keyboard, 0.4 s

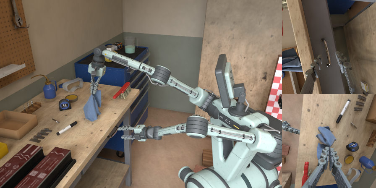R -270 607 1277, -23 97 7, -93 -24 28, 2. L -108 861 1225, -81 33 49, 32 94 -10, 45. Camera 926, 0 44 90, 100 0 0

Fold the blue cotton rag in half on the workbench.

R> d10 f23 w43 k1 l3 z3
